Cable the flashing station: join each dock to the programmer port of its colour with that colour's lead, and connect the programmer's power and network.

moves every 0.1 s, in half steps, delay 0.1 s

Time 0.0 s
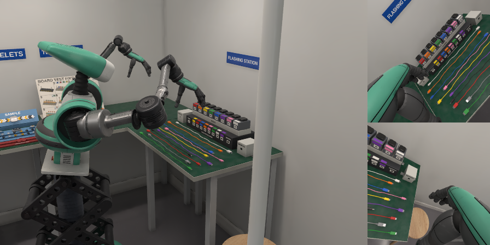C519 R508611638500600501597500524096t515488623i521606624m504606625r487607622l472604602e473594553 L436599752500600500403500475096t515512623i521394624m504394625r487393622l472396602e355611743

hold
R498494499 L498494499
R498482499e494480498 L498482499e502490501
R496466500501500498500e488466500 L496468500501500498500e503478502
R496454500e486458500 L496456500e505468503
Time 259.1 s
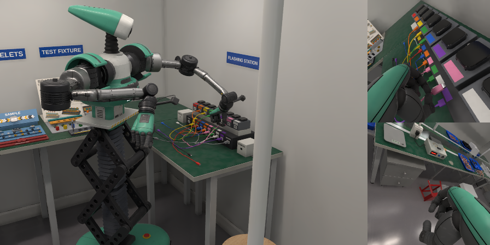C519 R470629544500600500488500401008t518530607i518564608m506544574r490540566l479539560e395574536 L553664711506600503551499414000t517460606i519447609m507455563r489457557l478458552e507584741

hold
hold
hold
hold
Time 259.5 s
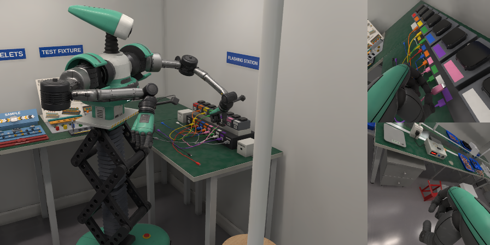C519 R470629544500600500488500401008t518530607i518564608m506544574r490540566l479539560e395574536 L553664711506600503551499414000t517460606i519447609m507455563r489457557l478458552e507584741

hold
hold
hold
hold
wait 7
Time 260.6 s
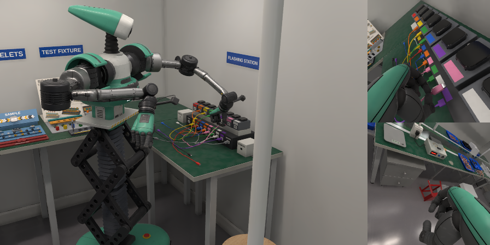C519 R470629544500600500488500401008t518530607i518564608m506544574r490540566l479539560e395574536 L553664711506600503551499414000t517460606i519447609m507455563r489457557l478458552e507584741

hold
hold
hold
hold
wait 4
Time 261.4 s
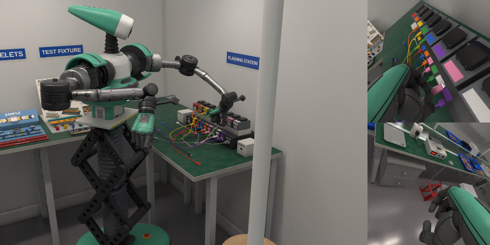C519 R470629544500600500488500401008t518530607i518564608m506544574r490540566l479539560e395574536 L553664711506600503551499414000t517460606i519447609m507455563r489457557l478458552e507584741

hold
hold
hold
hold
hold
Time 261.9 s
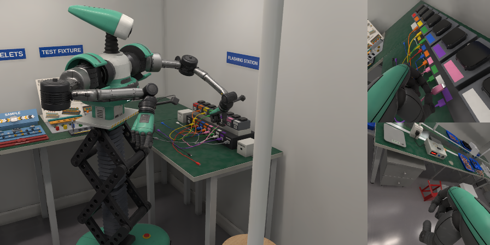C519 R470629544500600500488500401008t518530607i518564608m506544574r490540566l479539560e395574536 L553664711506600503551499414000t517460607i519447609m507455563r489457557l478458552e507584741

hold
hold
hold
hold
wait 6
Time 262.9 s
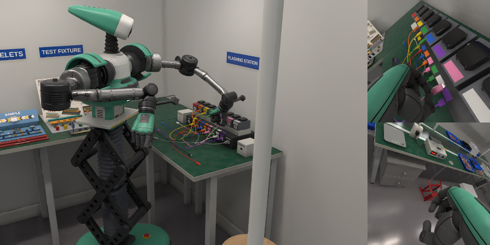C519 R470629544500600500488500401008t518530607i518564608m506544574r490540566l479539560e395574536 L553664711506600503551499414000t517460607i519447609m507455563r489457557l478458552e507584741

hold
hold
hold
hold
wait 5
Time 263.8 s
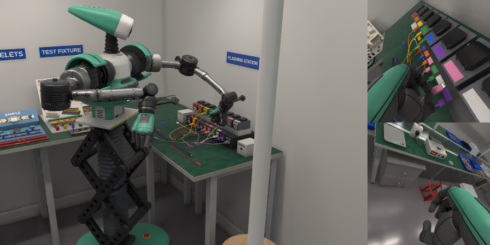C519 R470629544500600500488500401008t518530607i518564608m506544574r490540566l479539560e395574536 L553664711506600503551499414000t517460607i519447609m507455563r489457557l478458552e507584741

hold
hold
hold
hold
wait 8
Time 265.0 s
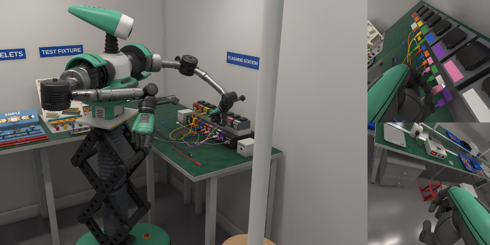C519 R470629544500600500488500401008t518530607i518564608m506544574r490540566l479539560e395574536 L553664711506600503551499414000t517460607i519447609m507455563r489457557l478458552e507584741

hold
hold
hold
hold
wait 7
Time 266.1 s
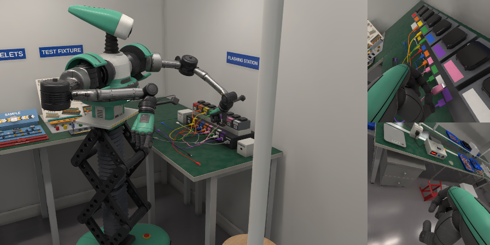C519 R470629544500600500488500401008t518530607i518564608m506544574r490540566l479539560e395574536 L553664711506600503551499414000t517460607i519447609m507455563r489457557l478458552e507584741

hold
hold
hold
hold
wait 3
